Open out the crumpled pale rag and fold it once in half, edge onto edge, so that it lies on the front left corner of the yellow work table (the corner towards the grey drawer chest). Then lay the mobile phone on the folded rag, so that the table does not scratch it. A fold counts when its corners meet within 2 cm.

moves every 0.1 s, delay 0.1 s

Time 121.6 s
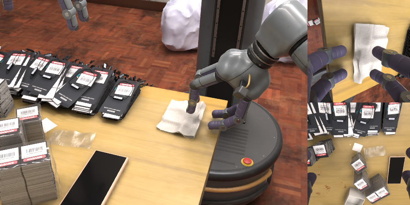C536 R445574426500600500595500468151t522413676i522587676m478587676r478413676e432525533 L534627418453587516418451528042t522531676i522469676m478469676r478531676e659561454

L501476500497500489500i500501500
L500486500498500493500
L500496500499500497500
L501500500
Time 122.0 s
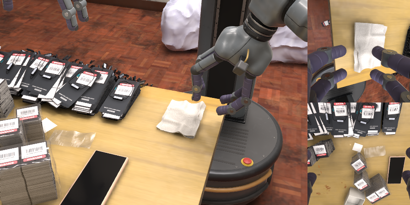C536 R445575427500600500595500468151t522413676i522587676m478587676r478413676e432525533 L535620418464593512412462530041t522530676i522470676m478470676r478530676e656557452

hold
L499500500t500504500i500495500m500496500r500504500
L494500498497500500500t500513500i500487500m500487500r500513500
L488499494493499500500t500520500i500479500m500479500r500520500
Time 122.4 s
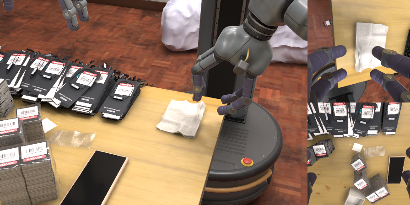C536 R445575427500600500595500468151t522413676i522587676m478587676r478413676e432525533 L535620418465593512412463530045t522532676i522468676m478468676r478532676e655557452

L479498489487498501500t500524500i500476500m500475500r500524500
L471498485482497501500
L464499482477496501500r500510500
L459498478474495501500m500497500
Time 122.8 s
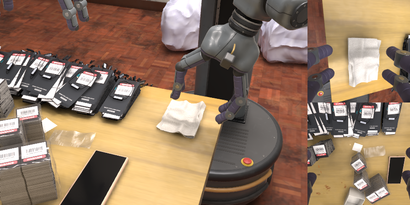C536 R445574427500600500595500468151t522413676i522587676m478587676r478413676e432525533 L524619412463593491412468534095t522558676i522444676m478443676r478556676e648554449

L457498478473495501500e466487489
L456498477472495501500e459486489
L456499477472495501500e457491491
L457499477472495502500
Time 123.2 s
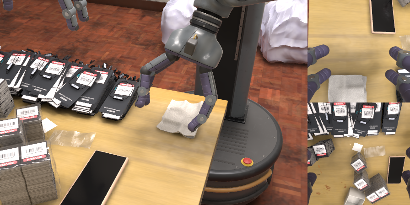C536 R445575427500600500595500468151t522413676i522587676m478587676r478413676e432526533 L506619401464581454409482538097t522559676i522442676m478441676r478558676e631550444

L457498477472495502500
L458500478473495501500
L460499480475495501500e445504504
L465500482478496501500e446495507
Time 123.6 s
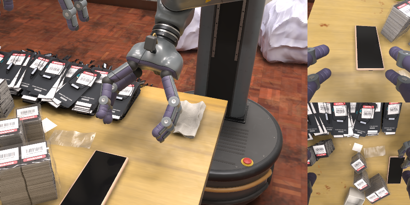C536 R445574427500600500595500468151t522413676i522587676m478587676r478413676e432525533 L487617390467556424407494536097t522559676i522442676m478441676r478558676e609551445

L475500487483497501500e458490507
L485499492489498501500e469491507
L494499496494499501500e484493504
hold
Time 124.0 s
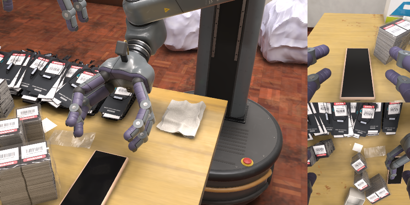C536 R445574426500600500595500468151t522413676i522587676m478587676r478413676e432525533 L477617385469538413406500533097t522559676i522442676m478441676r478558676e595547448

hold
hold
L498505494t500497500i500502500m500503500r500497500e493496502
L496511487t500494500i500507500m500507500r500493500e486494504
